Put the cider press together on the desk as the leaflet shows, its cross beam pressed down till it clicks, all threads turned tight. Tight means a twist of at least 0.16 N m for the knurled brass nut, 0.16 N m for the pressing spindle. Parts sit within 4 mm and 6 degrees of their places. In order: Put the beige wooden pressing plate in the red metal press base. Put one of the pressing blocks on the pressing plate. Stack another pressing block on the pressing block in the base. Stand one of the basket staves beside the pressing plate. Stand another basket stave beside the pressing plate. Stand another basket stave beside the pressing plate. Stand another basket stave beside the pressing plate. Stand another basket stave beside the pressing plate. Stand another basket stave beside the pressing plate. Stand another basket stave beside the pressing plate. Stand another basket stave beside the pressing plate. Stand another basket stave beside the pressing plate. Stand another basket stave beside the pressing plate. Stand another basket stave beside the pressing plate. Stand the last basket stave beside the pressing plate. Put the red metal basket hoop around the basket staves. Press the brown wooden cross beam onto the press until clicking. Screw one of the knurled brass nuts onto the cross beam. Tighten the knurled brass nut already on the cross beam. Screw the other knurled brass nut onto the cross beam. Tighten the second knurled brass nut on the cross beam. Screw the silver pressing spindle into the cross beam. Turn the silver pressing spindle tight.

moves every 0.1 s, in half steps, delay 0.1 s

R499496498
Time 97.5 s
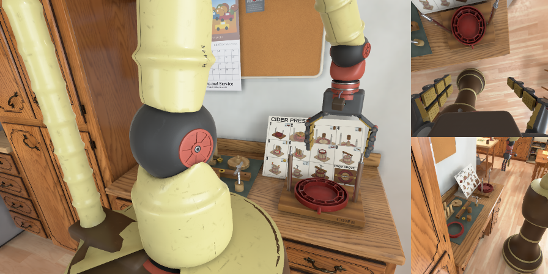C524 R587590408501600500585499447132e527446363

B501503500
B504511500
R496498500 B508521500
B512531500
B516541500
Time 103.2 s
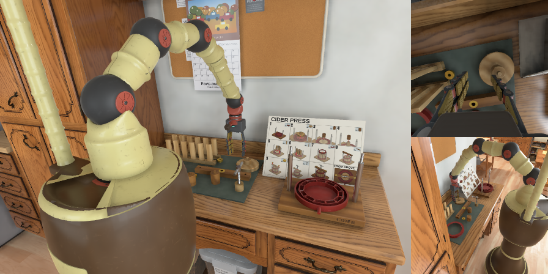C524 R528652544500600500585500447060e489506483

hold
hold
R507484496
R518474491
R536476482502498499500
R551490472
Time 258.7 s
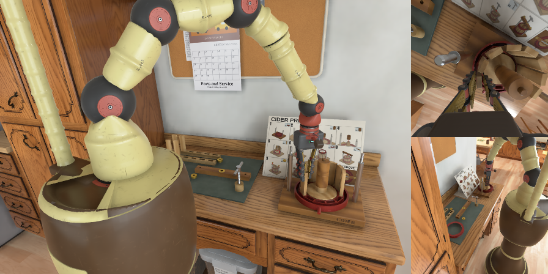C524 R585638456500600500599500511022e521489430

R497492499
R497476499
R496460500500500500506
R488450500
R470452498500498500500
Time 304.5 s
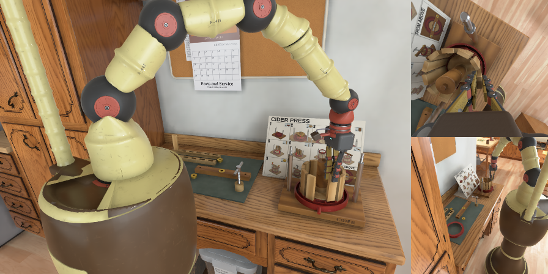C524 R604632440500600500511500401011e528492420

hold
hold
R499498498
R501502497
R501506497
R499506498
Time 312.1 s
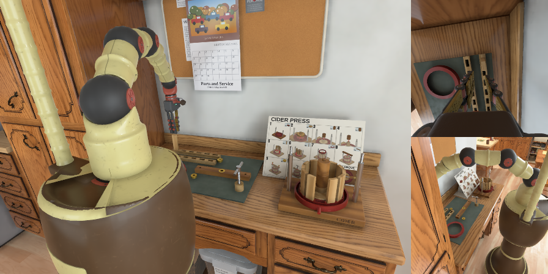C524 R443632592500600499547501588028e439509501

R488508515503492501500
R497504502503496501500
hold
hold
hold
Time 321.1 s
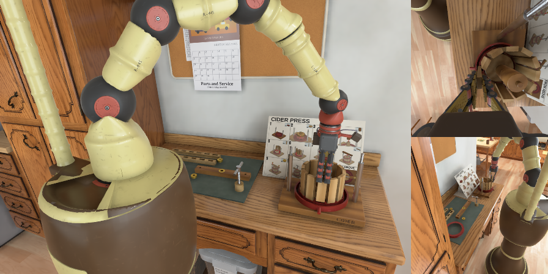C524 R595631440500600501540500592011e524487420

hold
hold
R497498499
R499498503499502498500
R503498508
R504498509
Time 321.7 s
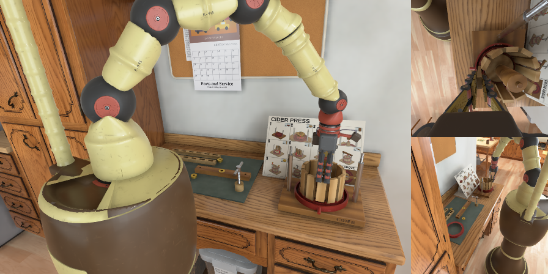C524 R595632440500600500540500592011e524487420

R503502508
R499506503
R497508499
R496508498
R496506500
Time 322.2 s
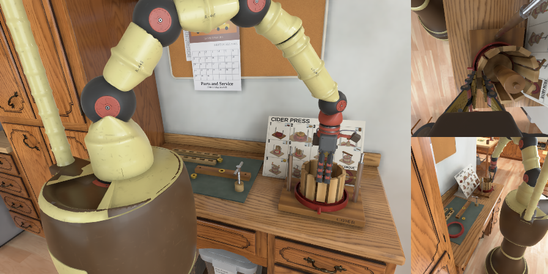C524 R596633442500600500541500591011e525489422

R497506499
R497508499
R497508499
R497508499
R497508499
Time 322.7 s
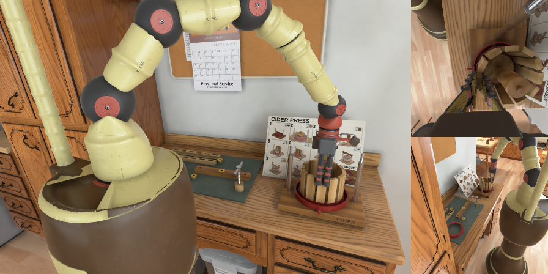C524 R596637442500600500541500591011e526491422

R497508499
R497504499
R497496499
hold
hold
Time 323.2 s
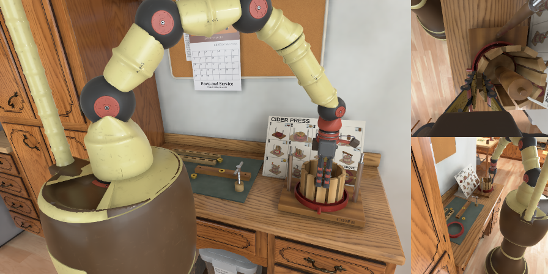C524 R596638442500600500541500591011e526492422

hold
hold
hold
R497496499499500498511
hold
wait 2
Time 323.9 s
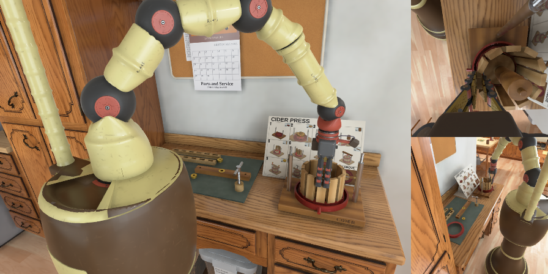C524 R596638442500600500541500591011e526492422

hold
hold
hold
hold
R497492499
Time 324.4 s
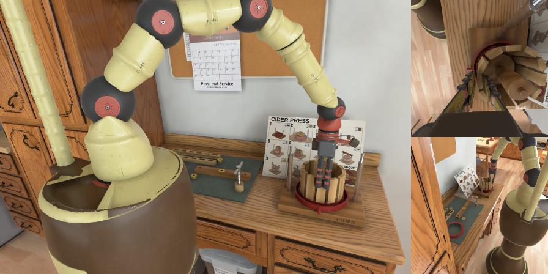C524 R596638442500600500541500591022e526492422

R496476498
R494458499500500500516
R489442502
R477436508500498500500
R450446518500492500500
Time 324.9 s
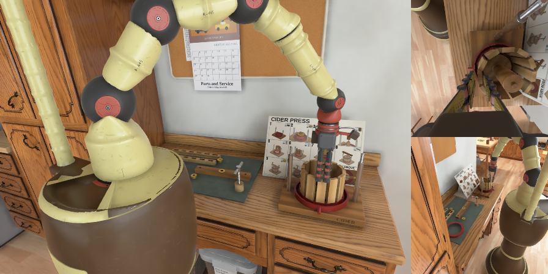C524 R595629442501600500540500591022e523486422

R425464527501484502500
R405484533501480502500
R400496536500480500500
R395504536498480501500
R395508536499480503500
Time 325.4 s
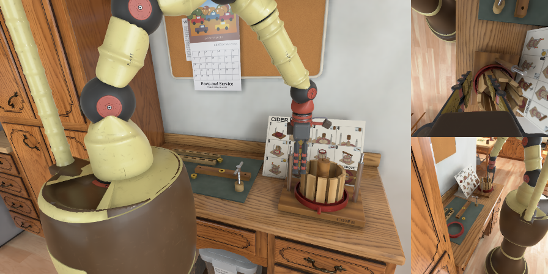C524 R573624450501600500526500597038e512474425

R395510537501480502500
R397510535501478502500
R395510537501478502500
R396510538500480500500
R398510542500480500500
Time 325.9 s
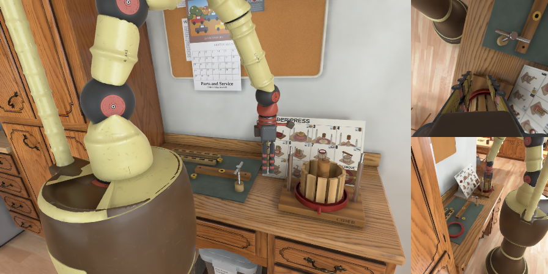C524 R546628460501600500507500600038e500469432

R400510545501480502500
R400512545501480502500
R402510547501478502500
R403510548501478502500
R405510552501480502500
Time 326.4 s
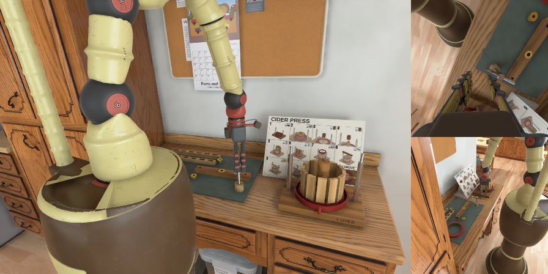C524 R520631473501600500488501599038e488467442

R405510552501480502500
R407512555501480502500
R408512557501480502500
R409512558501478502500
R413510561501478502500
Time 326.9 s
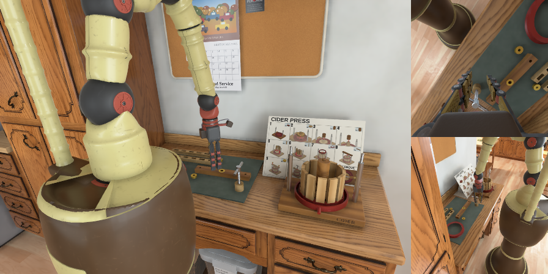C524 R495635488501600499470501595038e475468454

R414510562501480502500
R413510565502480503500
R415512564502480503500
R416512566501478502500
R415514564501478502500
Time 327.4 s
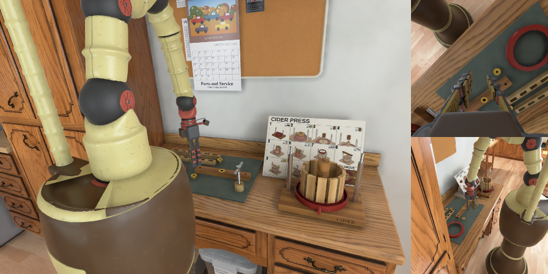C524 R472639505501600499452501588038e460472466

R418522565502480503500
R422534560502480503500
R433550550501480502500
R446560542501482502500
R465562527504488502500
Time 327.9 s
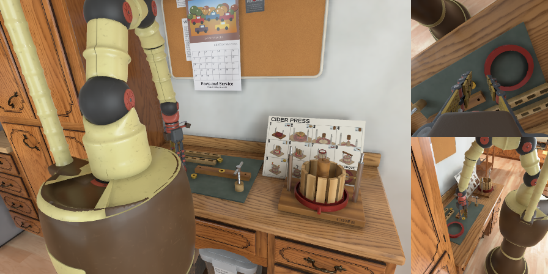C524 R451649520501600499436502577038e446482478

R484554515504494502500
R496538505
R500522500
hold
hold
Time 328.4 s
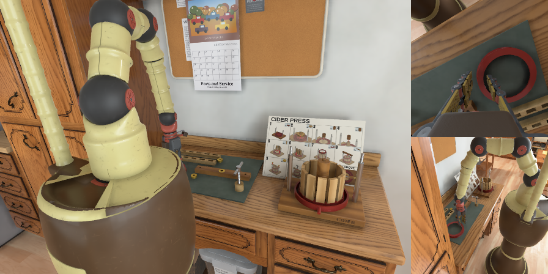C524 R448660523500600500433500574038e444493484

hold
hold
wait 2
R503498498
R505498497
hold
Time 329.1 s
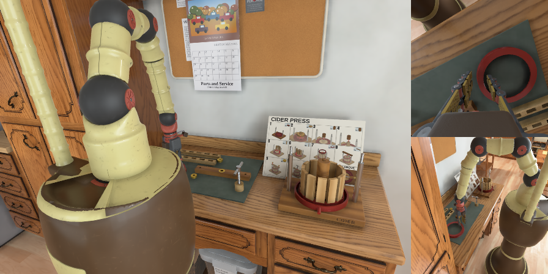C524 R448660524500600500433500574038e444493484

hold
hold
R504508502
R507520507
R506524506
R502516503
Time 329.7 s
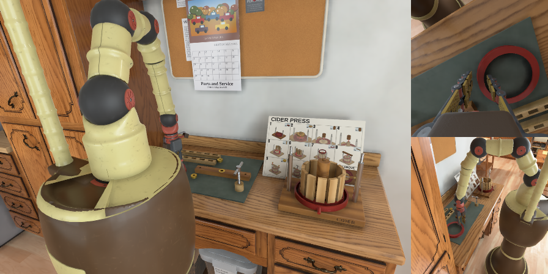C524 R449663524500600500433500574038e445496486

R501506497
hold
hold
R501496497500498500470
hold
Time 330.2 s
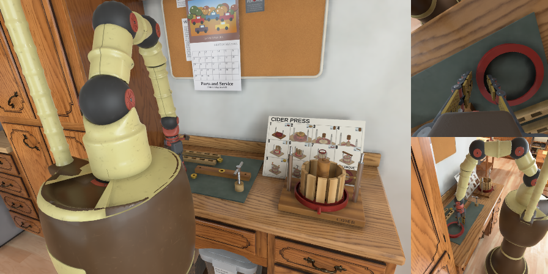C524 R449665525500600500433500574038e445498487

hold
hold
hold
hold
hold
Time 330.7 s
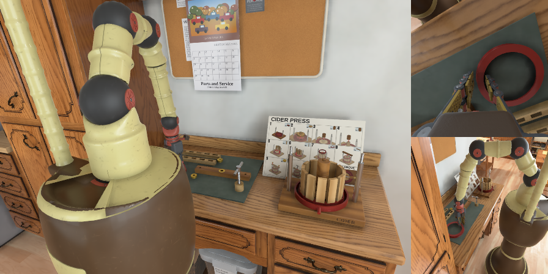C524 R449665525500600500432500574026e445498487

hold
hold
hold
R501494497
R501478497
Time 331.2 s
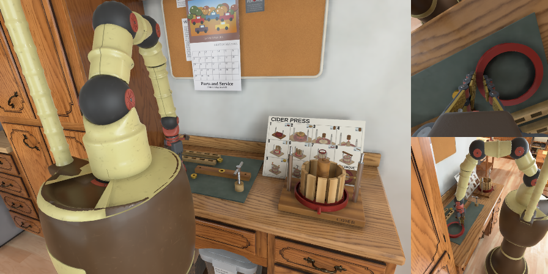C524 R449665525500600500433500574017e445498487

R503458498
R518436491501504502500
R536424475501508502500
R559422462501514502500
R575430454500518500500
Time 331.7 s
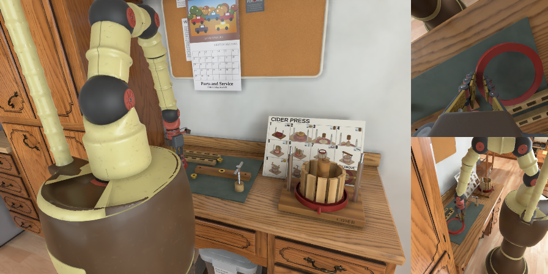C524 R453654523500600500434500575017e447488481

R585440450500518500500
R586444449499520498500
R587446447497520499500
R587448447497520499500
R590452447500520500500
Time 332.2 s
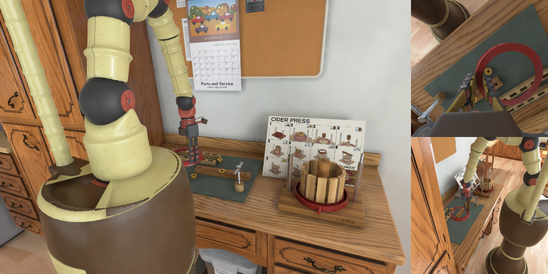C524 R474638510500600500448500586017e460474468

R591452446500520500500
R591452446499520498500
R591452446499520498500
R591454446499520498500
R591454446500520500500
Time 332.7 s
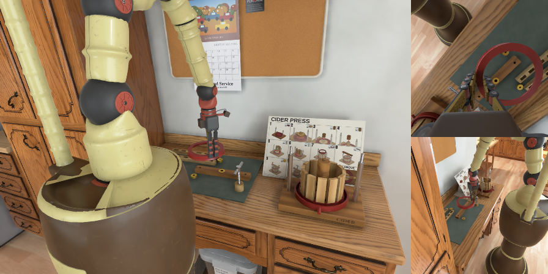C524 R498626497500600500465500594017e472465454

R591454446500520500500
R592454448499520498500
R592454448499520498500
R592452448499520498500
R591452446499520498500
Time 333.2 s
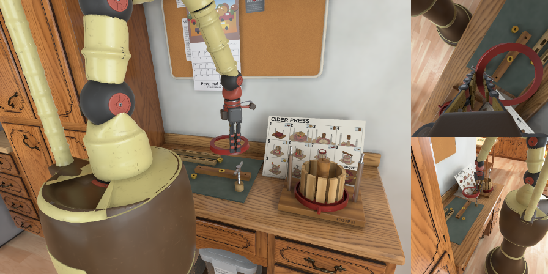C524 R522615483500600500482500598017e481459441

R591454446499520498500
R592454448500520500500
R592454448500520500500
R592452448501520497500
R590454447499520498500
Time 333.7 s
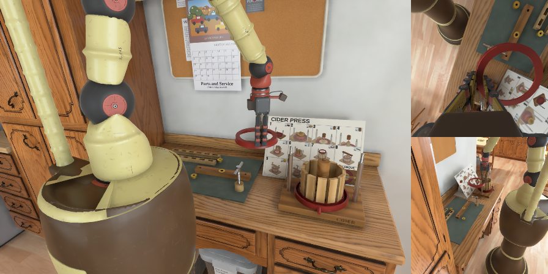C524 R547603469499600500501500600017e488456431

R590456447499520498500
R592460448499518498500
R594470447501518497500
R594480447501520497500
R588500448502520499500
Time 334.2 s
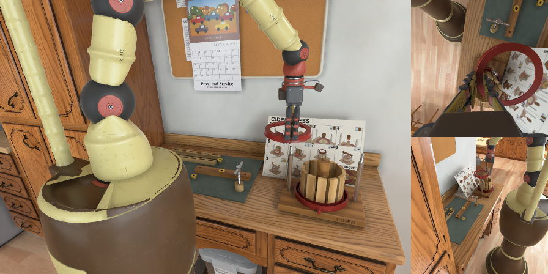C524 R572594455500600500518500598017e498457423

R581520453501518497500
R567546460499518498500
R553566468499516498500
R534584478501514497500
R520592487501510497500
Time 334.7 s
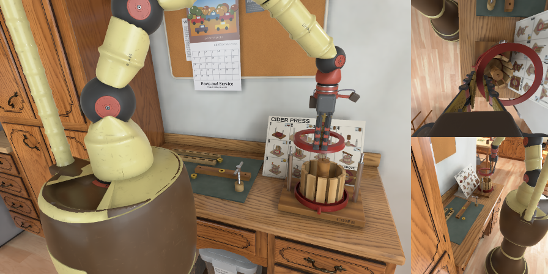C524 R592602443499600500535501594017e513469419

R507582493501506497500
R501566497
R496544500
R494526502
R496510500
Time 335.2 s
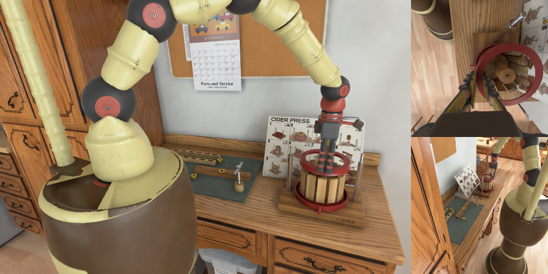C524 R596622441499600500540501592017e521481420

R497504499
hold
R497496499
hold
hold
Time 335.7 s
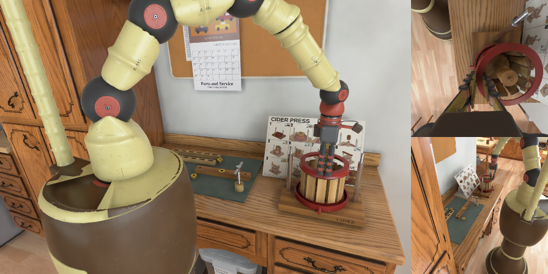C524 R596625441500600500540500592017e522483421

R497494499502500499500
hold
R496498498
R494502499501500497500
R494504499
R496504500
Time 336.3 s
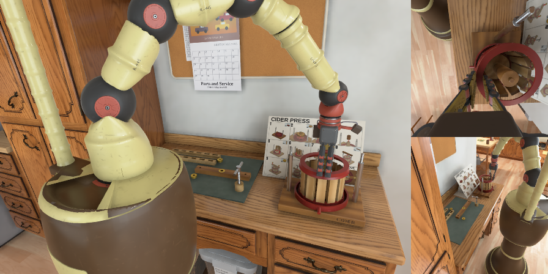C524 R595626441501600500540500592017e522483420

R497506499502500499500
R497508499
R497508499
R497506499
R497506499
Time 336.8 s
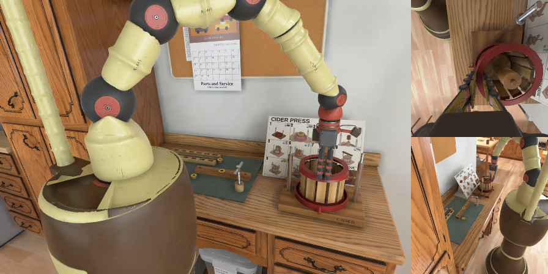C524 R595628441501600500540499592017e523484421

R496506498
R496508498
R497508499
R497506499
R497502499
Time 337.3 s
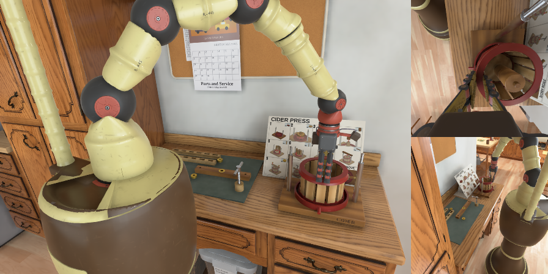C524 R595632441501600500540499592017e524487421

R496496498
hold
R497496499
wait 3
R497496499500500500511
hold
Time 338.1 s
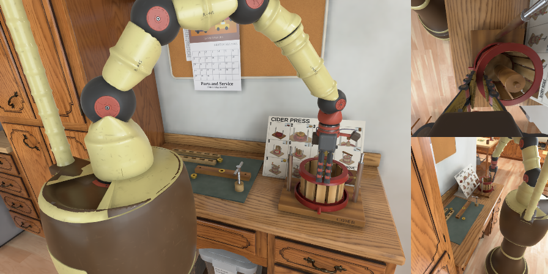C524 R595632441501600500540499592017e524487421

hold
hold
hold
hold
R496490500
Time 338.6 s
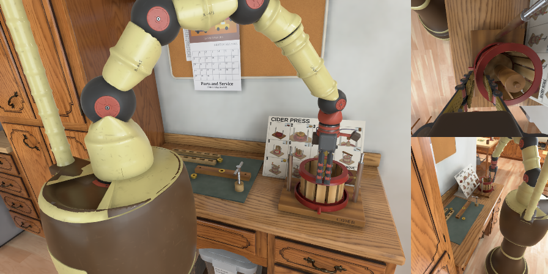C524 R595632441501600500540499592028e524487421

R494472499
R485456503498500501532
R466446506
R440452510
R414468517
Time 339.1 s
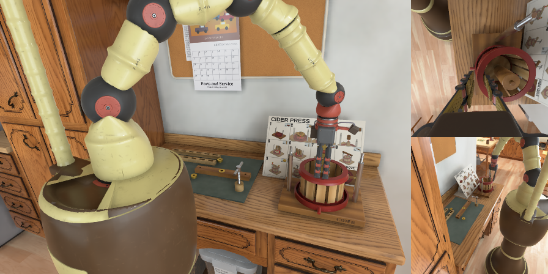C524 R592625441500600500540500592028e520481421

R399486527
R398498542
R405500556
R410504567
R416502573
